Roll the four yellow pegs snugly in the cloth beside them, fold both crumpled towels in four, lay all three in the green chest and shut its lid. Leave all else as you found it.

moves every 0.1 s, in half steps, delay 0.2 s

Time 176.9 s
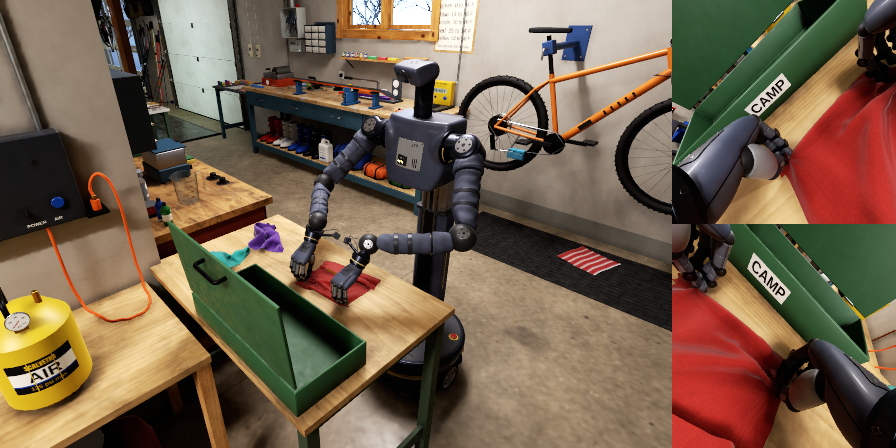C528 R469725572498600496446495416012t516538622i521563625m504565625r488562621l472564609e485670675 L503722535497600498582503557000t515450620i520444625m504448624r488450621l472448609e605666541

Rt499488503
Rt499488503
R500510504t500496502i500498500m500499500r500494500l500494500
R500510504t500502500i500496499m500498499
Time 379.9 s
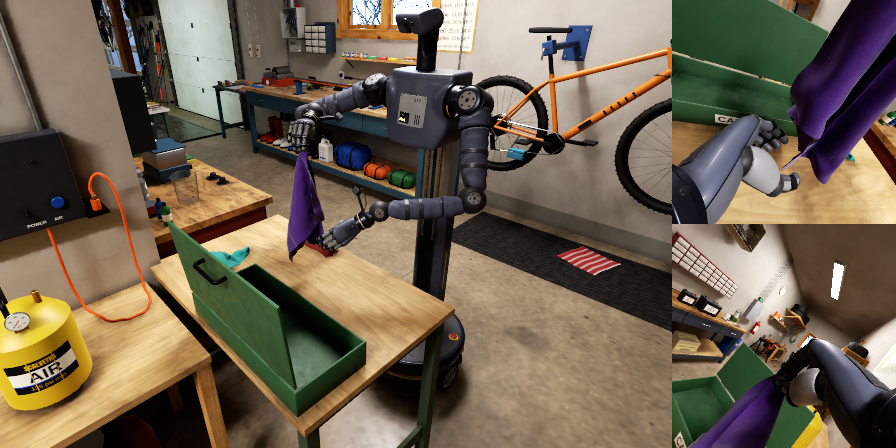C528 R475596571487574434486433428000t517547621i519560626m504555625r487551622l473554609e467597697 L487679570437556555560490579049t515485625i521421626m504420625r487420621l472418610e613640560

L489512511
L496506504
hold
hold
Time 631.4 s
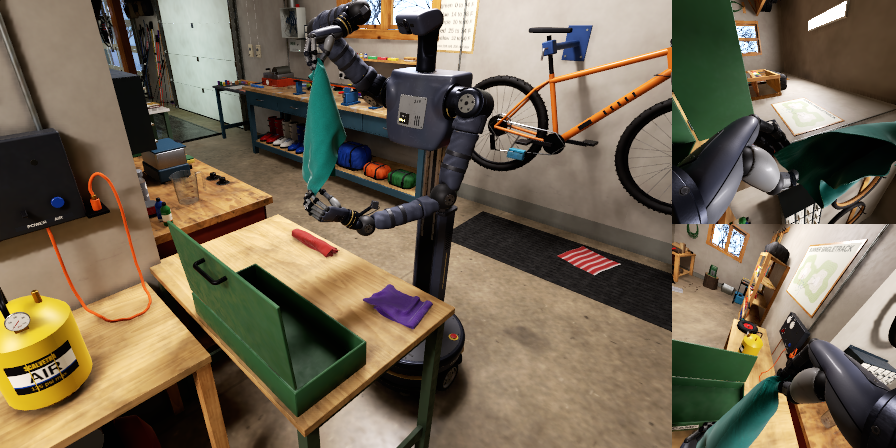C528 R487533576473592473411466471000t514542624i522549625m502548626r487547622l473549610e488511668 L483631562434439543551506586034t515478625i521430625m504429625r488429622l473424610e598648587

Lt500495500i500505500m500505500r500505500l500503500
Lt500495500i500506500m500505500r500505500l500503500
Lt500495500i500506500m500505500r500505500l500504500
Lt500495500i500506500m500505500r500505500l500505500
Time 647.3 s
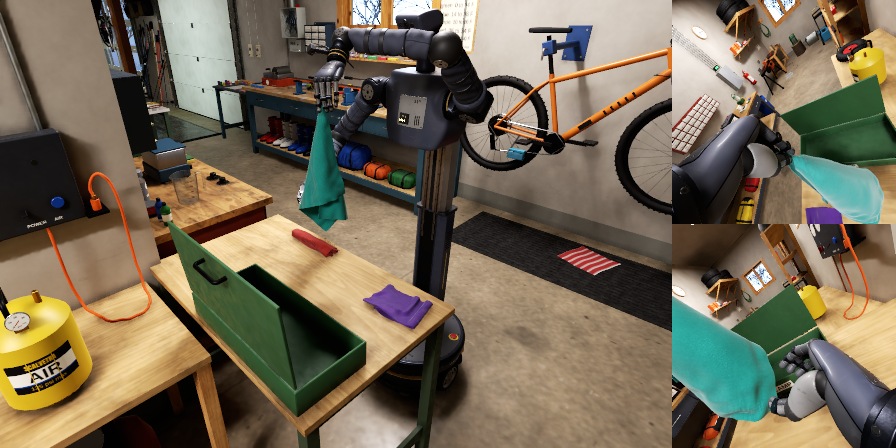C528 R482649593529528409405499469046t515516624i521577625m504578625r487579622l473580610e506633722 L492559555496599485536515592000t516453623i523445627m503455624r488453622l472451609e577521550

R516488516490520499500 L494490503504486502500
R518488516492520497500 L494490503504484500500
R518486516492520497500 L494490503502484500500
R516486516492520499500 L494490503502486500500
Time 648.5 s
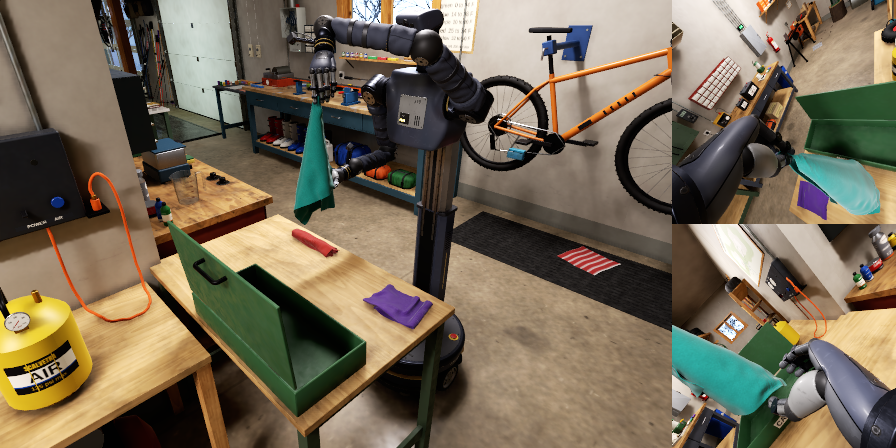C528 R491641602490511401400499510046t515516624i521577625m504578625r487579622l473580610e566645711 L489553557500600491506509599000t515453623i524445627m503455624r488453622l472451609e567521562

R502498502498502500500 L498498500500498500500
hold
hold
hold
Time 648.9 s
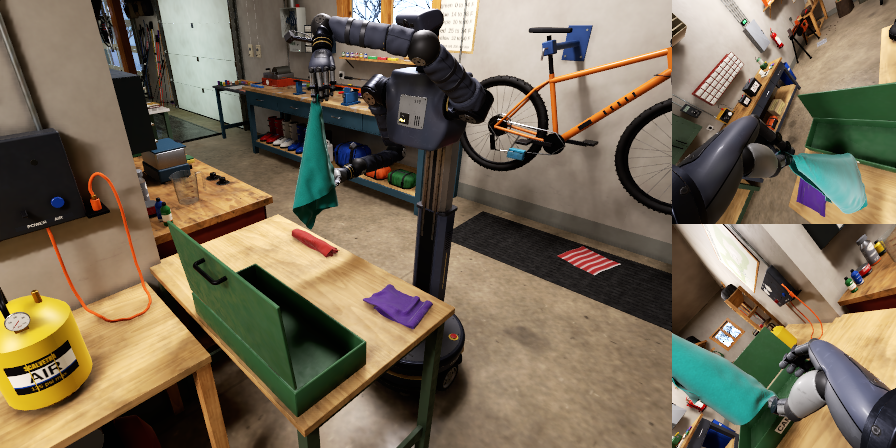C528 R491641603487509401401500513046t515516624i521577625m504578625r487579622l473580610e571644709 L488553557500600491504509600000t515453623i524445627m503455624r488453622l472451609e566521563

hold
hold
hold
hold
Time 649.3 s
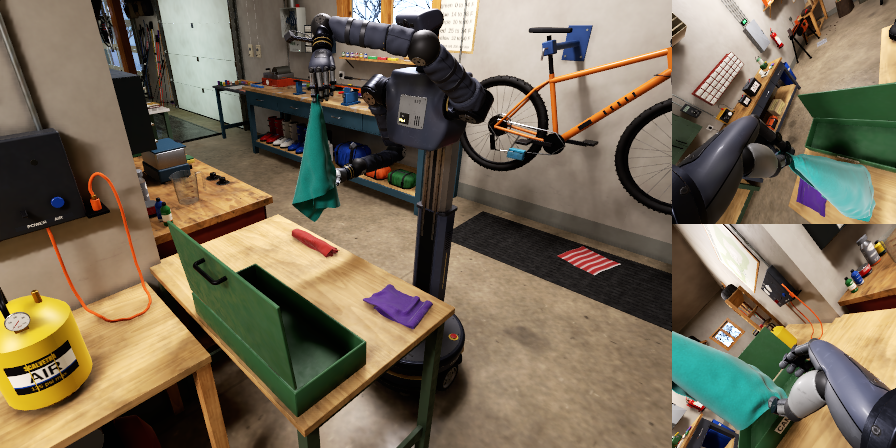C528 R491641603488509401401500512046t515516624i521577625m504578625r487579622l473580610e571644709 L489552557500600491504509600000t515453623i524445627m503455624r488453622l472451609e566521563

hold
hold
hold
hold
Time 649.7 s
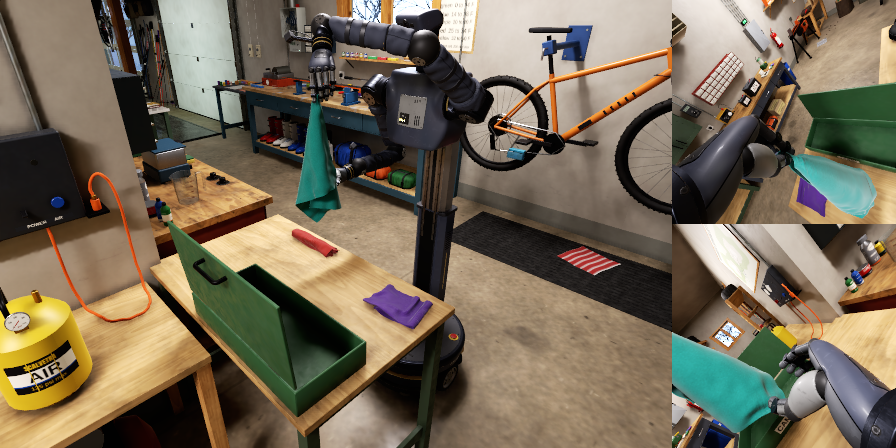C528 R491641603488509401401500512046t515516624i521577625m504578625r487579622l473580610e571644709 L489552557500600491504509600000t515453623i524445627m503455624r488453622l472451609e566521563

hold
hold
hold
hold
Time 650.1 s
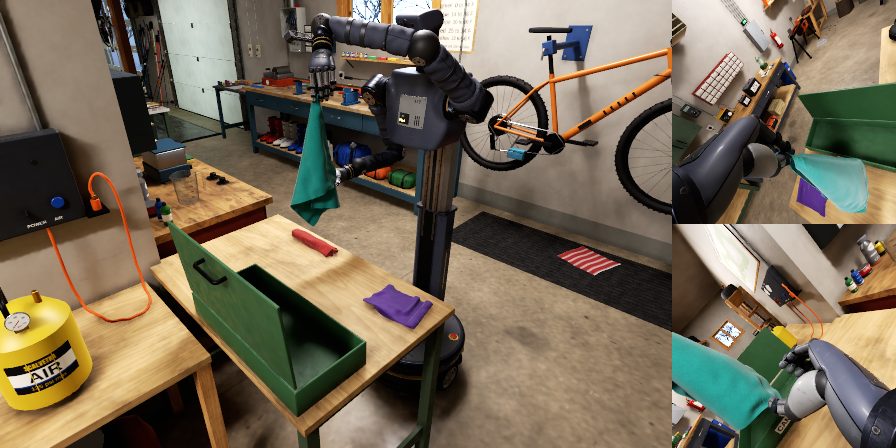C528 R491641603488509401401500512046t515516624i521577625m504578625r487579622l473580610e571644709 L489552557500600491504509600000t515453623i524445627m503455624r488453622l472451609e566521563

hold
hold
hold
hold
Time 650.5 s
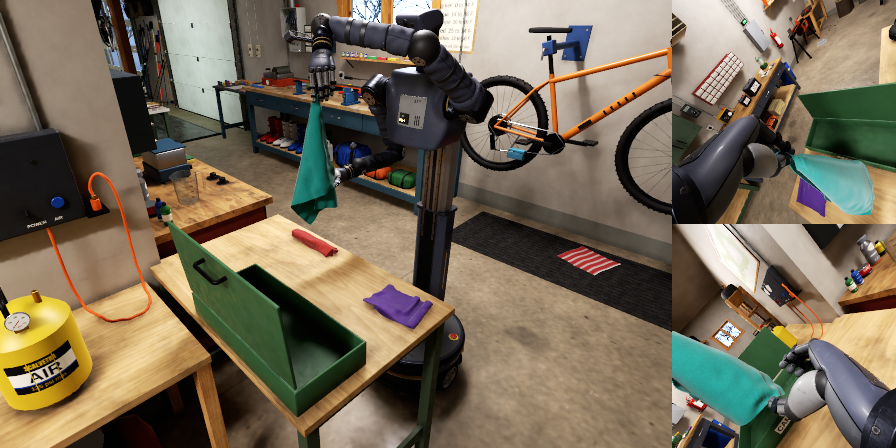C528 R491641603488509401401500512046t515516624i521577625m504578625r487579622l473580610e571644709 L489552557500600491504509600000t515453623i524445627m503455624r488453622l472451609e566521563

hold
hold
hold
hold
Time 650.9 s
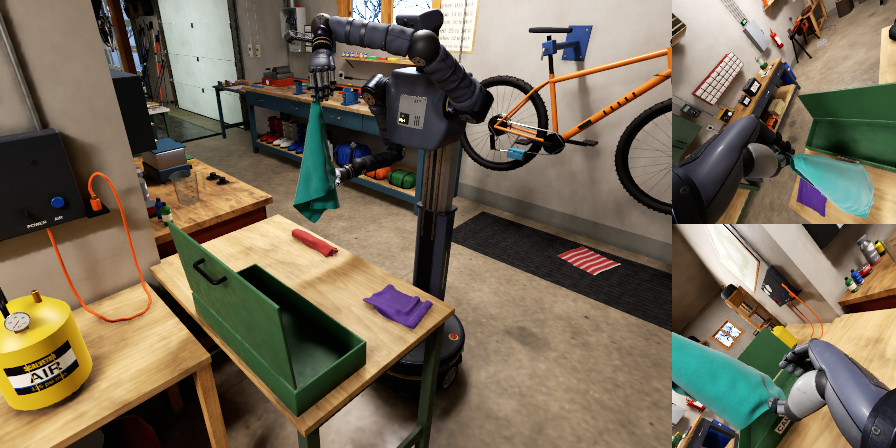C528 R491641603488509401401500512046t515516624i521577625m504578625r487579622l473580610e571644709 L489552557500600491504509600000t515453623i524445627m503455624r488453622l472451609e566521563

hold
hold
hold
hold
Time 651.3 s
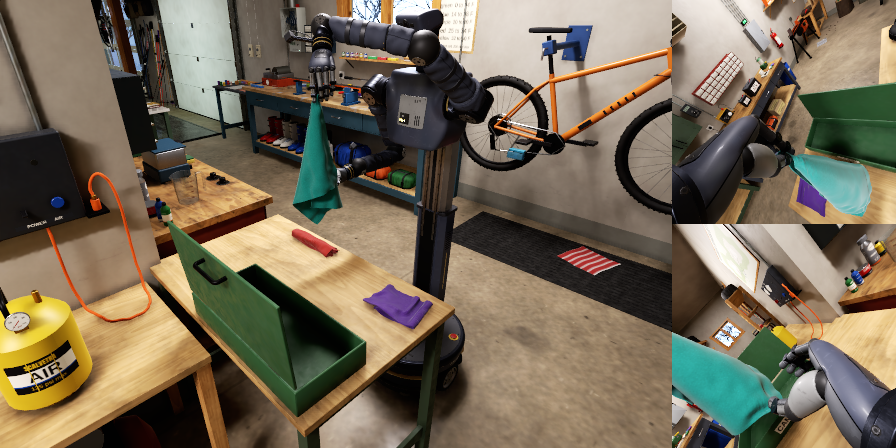C528 R491641603488509401401500512046t515516624i521577625m504578625r487579622l473580610e571644709 L489552557500600491504509600000t515453623i524445627m503455624r488453622l472451609e566521563

hold
hold
hold
hold
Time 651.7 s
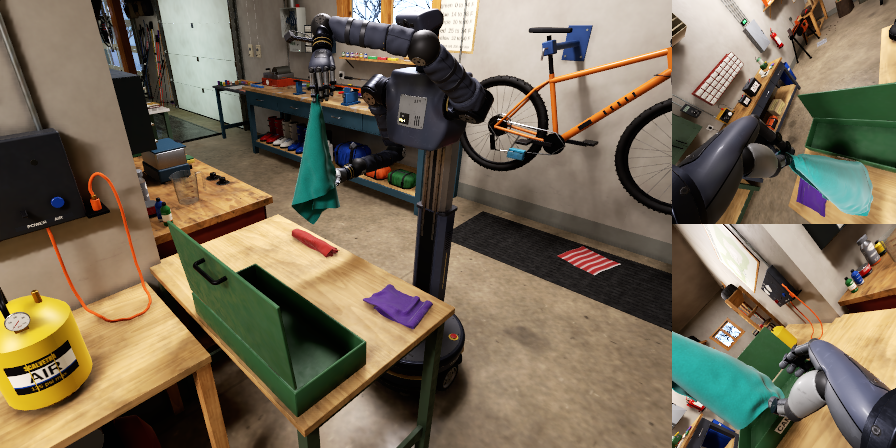C528 R491641603488509401401500512046t515516624i521577625m504578625r487579622l473580610e571644709 L489552557500600491504509600000t515453623i524445627m503455624r488453622l472451609e566521563

hold
hold
hold
hold
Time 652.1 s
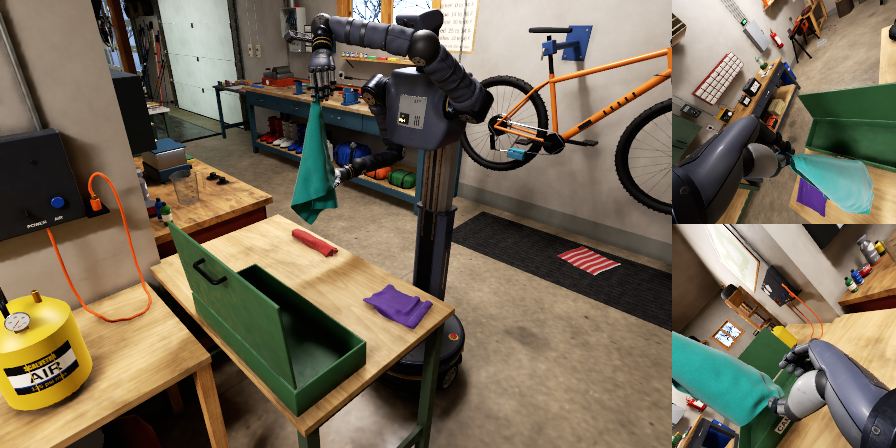C528 R491641603488509401401500512046t515516624i521577625m504578625r487579622l473580610e571644709 L489552557500600491504509600000t515453623i524445627m503455624r488453622l472451609e566521563

hold
hold
hold
hold
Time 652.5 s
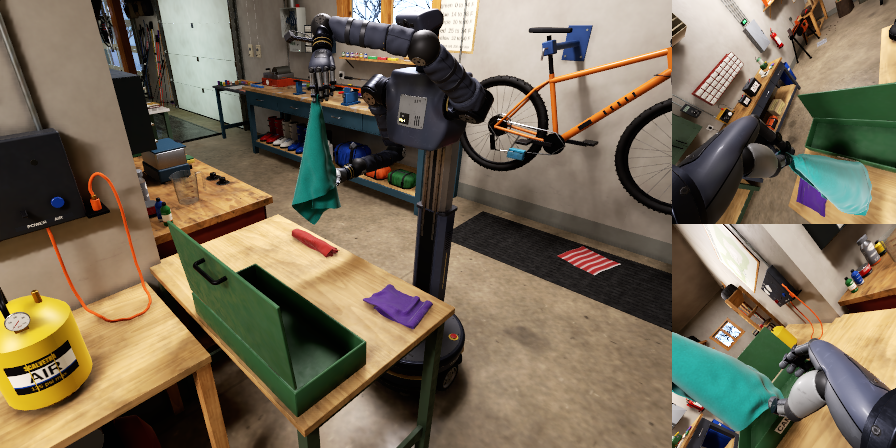C528 R491641603488509401401500512046t515516624i521577625m504578625r487579622l473580610e571644709 L489552557500600491504509600000t515453623i524445627m503455624r488453622l472451609e566521563

hold
hold
hold
hold
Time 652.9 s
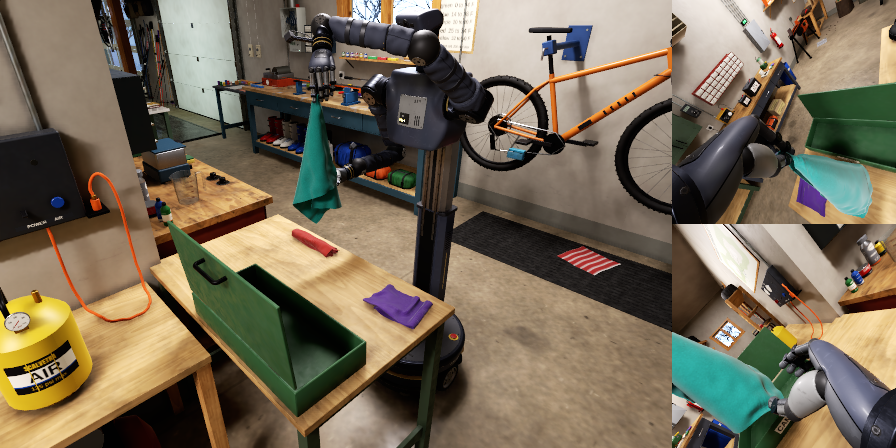C528 R491641603488509401401500512046t515516624i521577625m504578625r487579622l473580610e571644709 L489552557500600491504509600000t515453623i524445627m503455624r488453622l472451609e566521563

hold
hold
hold
hold
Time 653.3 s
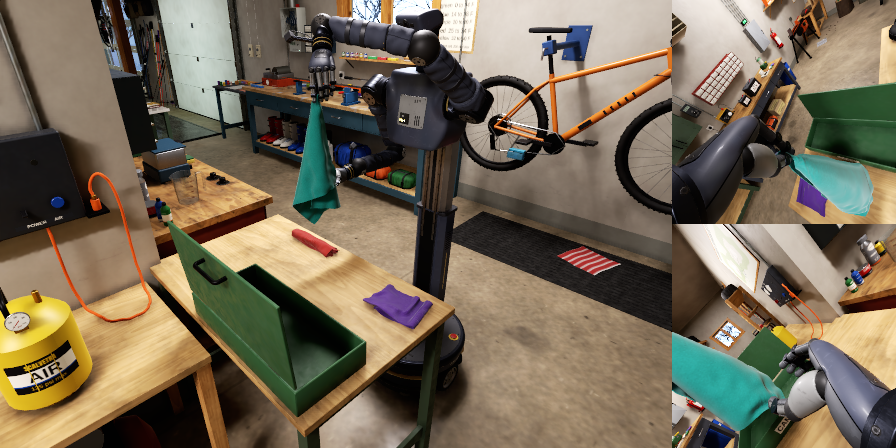C528 R491641603488509401401500512046t515516624i521577625m504578625r487579622l473580610e571644709 L489552557500600491504509600000t515453623i524445627m503455624r488453622l472451609e566521563

hold
hold
hold
hold
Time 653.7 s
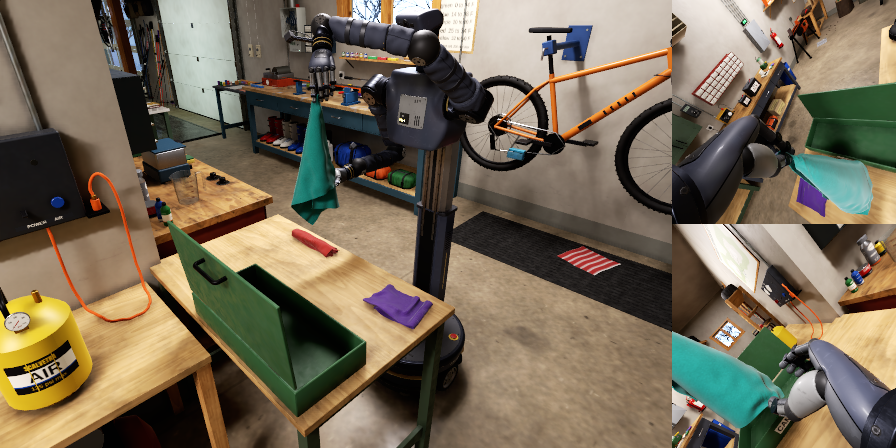C528 R491641603488509401401500512046t515516624i521577625m504578625r487579622l473580610e571644709 L489552557500600491504509600000t515453623i524445627m503455624r488453622l472451609e566521563

L500500500500500498500
L500500500498502496500
L500500500495506492500
L500500500493508489500
L498500500491510487500
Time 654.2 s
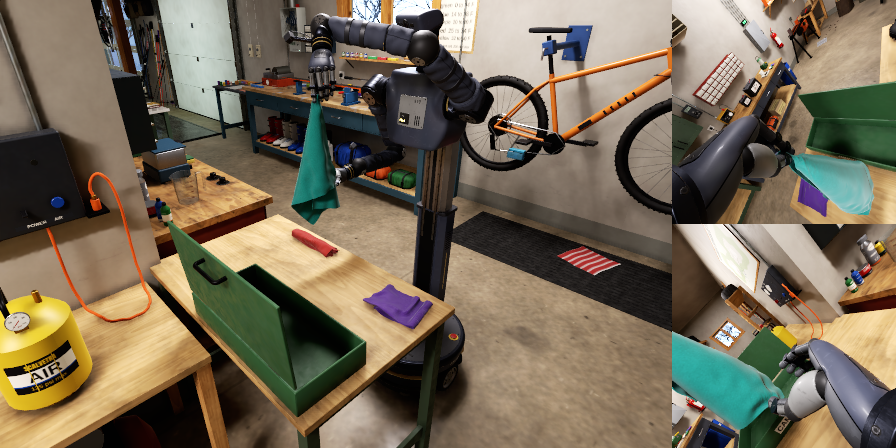C528 R491641603488509401401500512046t515516624i521577625m504578625r487579622l473580610e571644709 L489553557503599489507510599000t515453623i524445627m503455624r488453622l472451609e565521564

L498500500491510487500
L500500498491512487500
L500500498490512485500e492508503
L500500498490512485500
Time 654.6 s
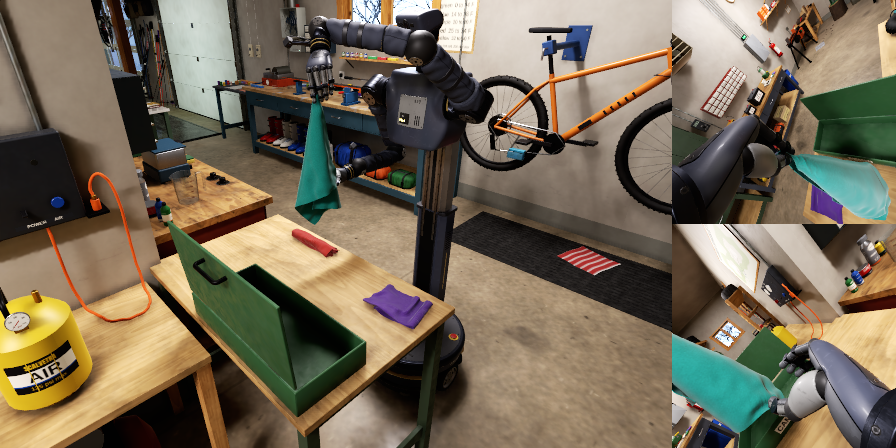C528 R491641603488509401401500512046t515516624i521577625m504578625r487579622l473580610e571644709 L489553556511598482515516597000t515453623i524445627m503455624r488453622l472451609e564521566

L498502498490510485500
L500500498491510487500
L500500498491510487500
L500500498490512485500e494506503
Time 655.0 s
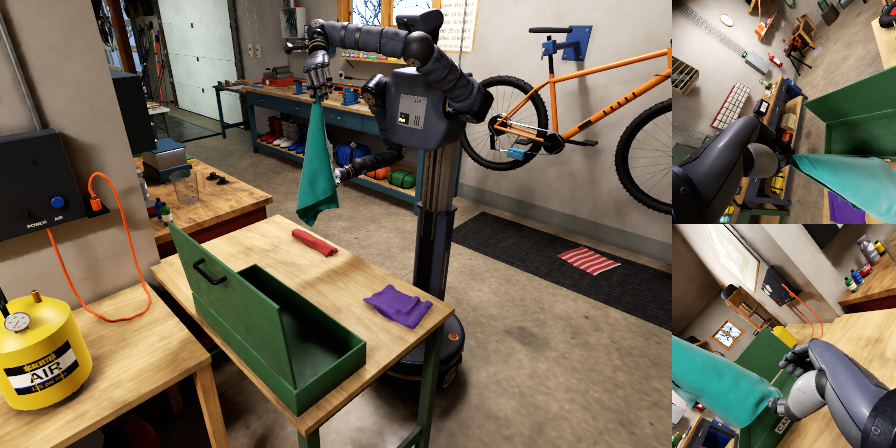C528 R491641603488509401401500512046t515516624i521577625m504578625r487579622l473580610e571644709 L489553555520594474525521594000t515453623i524445627m503455624r488453622l472451609e562522567

L500500498490512485500e490512499
L500502498490512485500
L500502498491510487500
L500500498491510487500
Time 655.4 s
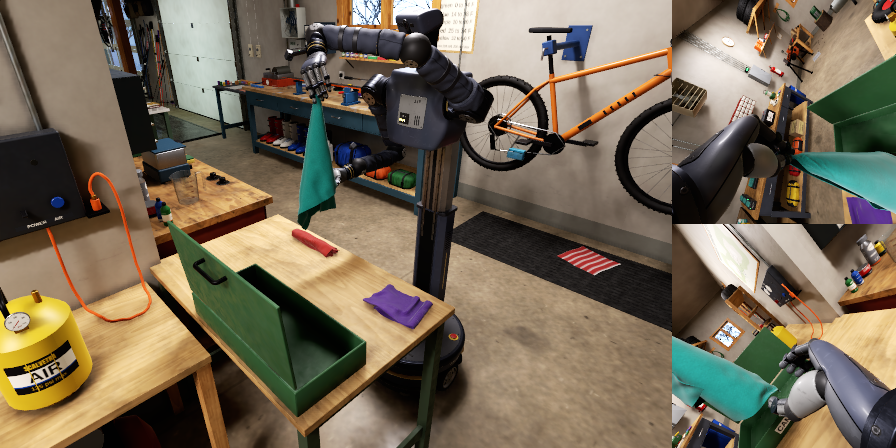C528 R491641603488509401401500512046t515516624i521577625m504578625r487579622l473580610e571644709 L489553555528589465536524590000t515453623i524445627m503455624r488453622l472451609e561524568

L500500500490512485500e494508501
L500500500490512485500
L500502498490512485500e496508496
L500502496490510485500
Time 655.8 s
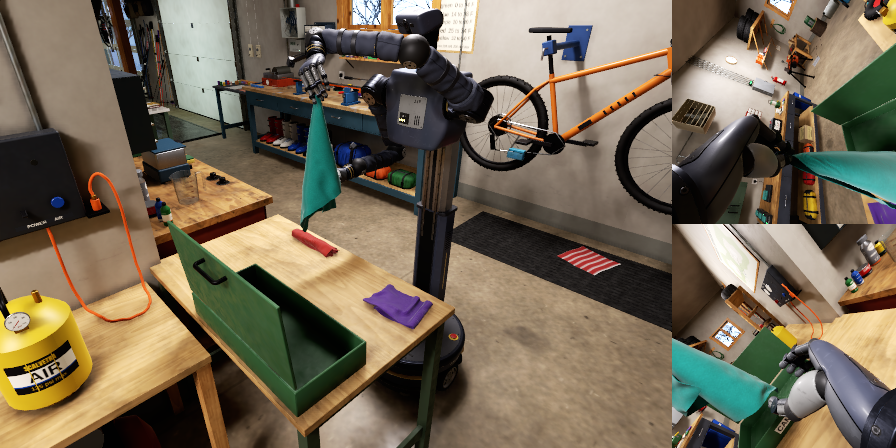C528 R491641603488509401401500512046t515516624i521577625m504578625r487579622l473580610e571644709 L489553554534583456546526585000t515453623i524445627m503455624r488453622l472451609e560525568

L500502498491510487500
L500500498491512487500e498506496
L502500500490512485500
L502502498490510485500e497508494
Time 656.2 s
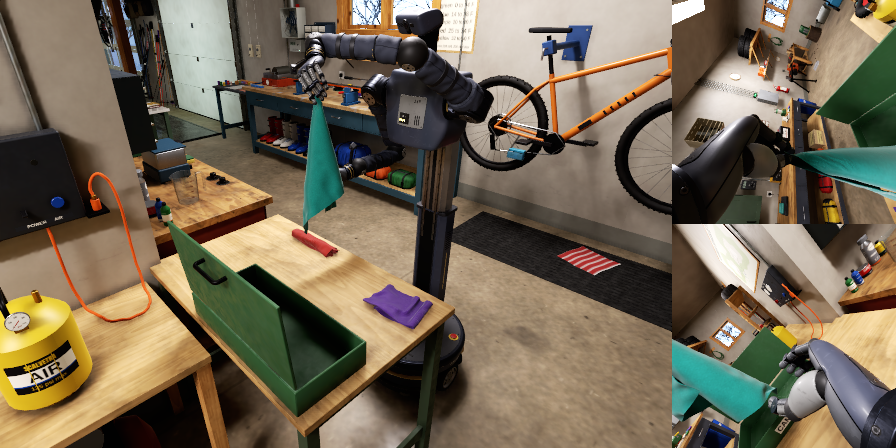C528 R491641603488509401401500512046t515516624i521577625m504578625r487579622l473580610e571644709 L489553553538576447556526579000t515453623i524445627m503455624r488453622l472451609e559526568

L500502498491510487500
L500502498495506492500
hold
hold
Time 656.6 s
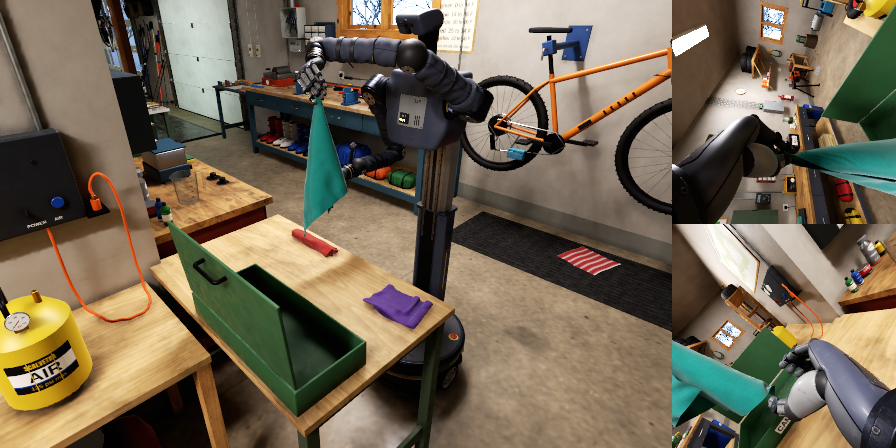C528 R491641603488509401401500512046t515516624i521577625m504578625r487579622l473580610e571644709 L489553553541569440563526573000t515453623i524445627m503455624r488453622l472451609e559527567

hold
hold
hold
L500500498495506492500
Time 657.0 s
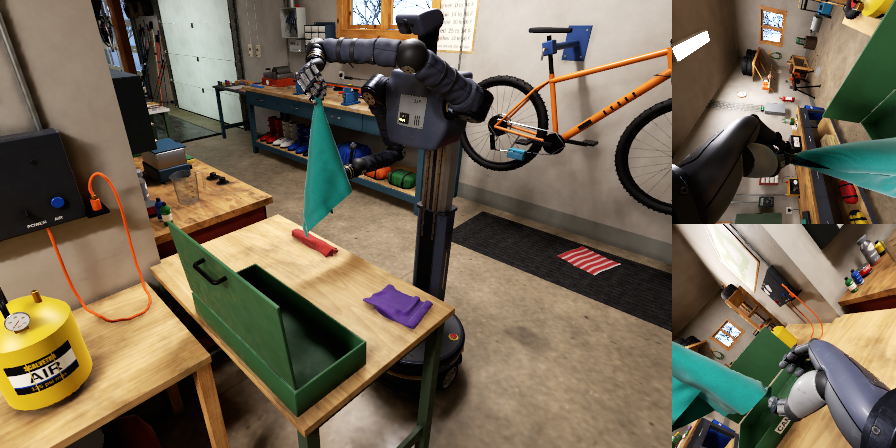C528 R491641603488509401401500512046t515516624i521577625m504578625r487579622l473580610e571644709 L489553553541569440563526573000t515453623i524445627m503455624r488453622l472451609e559527567

L500502498491510487500e500506496
L502502498490512485500e497512490
L502502500490512485500
L502500498490510485500
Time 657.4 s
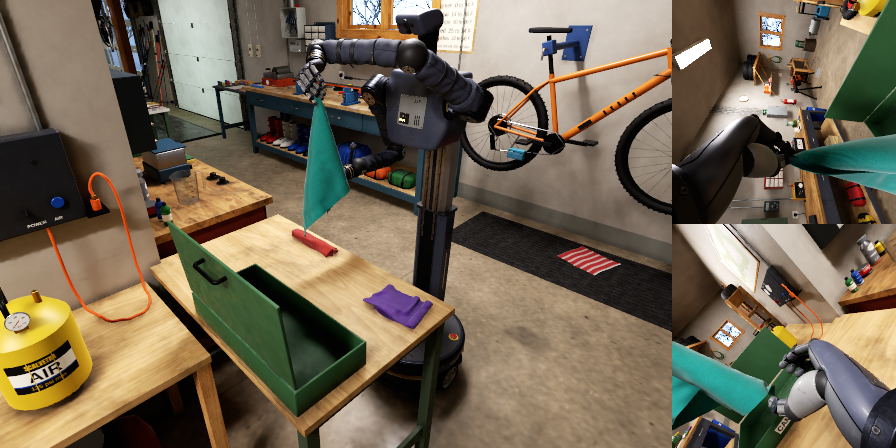C528 R491641603488509401401500512046t515516624i521577625m504578625r487579622l473580610e571644709 L489553552542562434569524568000t515453623i524445627m503455624r488453622l472451609e559528566

L502500498491510487500e499508492
L500502500491512487500
L500502498490512485500e501508490
L502502498490510485500
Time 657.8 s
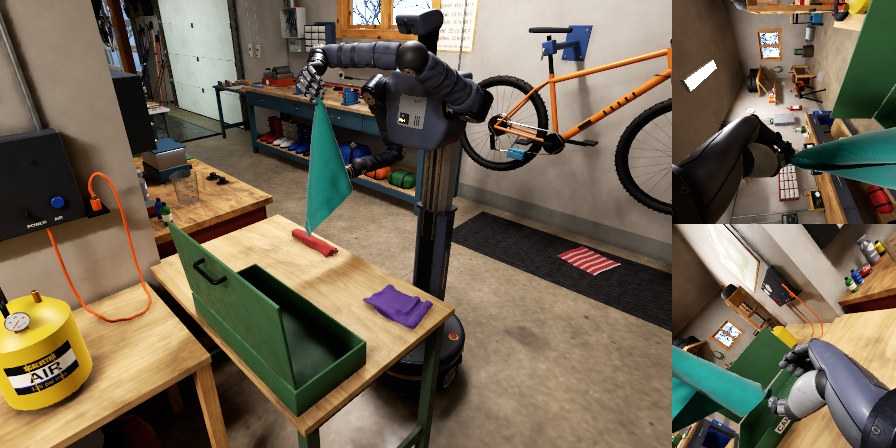C528 R491641603488509401401500512046t515516624i521577625m504578625r487579622l473580610e571644709 L489553551543553427577521560000t515452623i524445627m503455624r488453622l472451609e559529564

L502504498490510485500e501508490
L502502498490512485500e500514486
L502502498490512485500
L502502498491510487500
